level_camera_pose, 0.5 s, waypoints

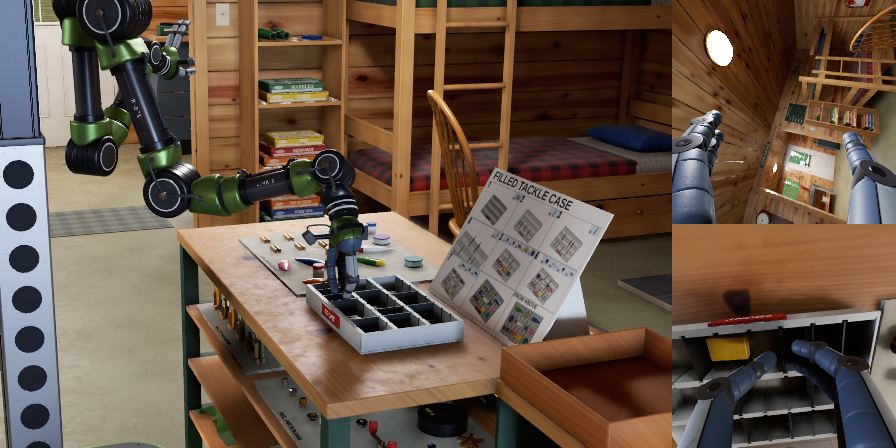R 23 657 1929, -1 100 4, -36 -5 93, 17, tips 0 -17 145, 12 17 147, -12 17 147. L -421 285 2961, 35 -29 89, 10 96 27, 126, tips 0 75 145, 12 -74 147, -12 -74 147. Base. Camera 718, 0 26 97, 100 -1 0
R506664732499600504464495593017t500500500i500500500m500500500 L395571990535471589510596527126t500500500i500500500m500500500 B500500500

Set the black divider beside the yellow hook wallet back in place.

R506669732498600505464494593001t500507500i500491500m500491500
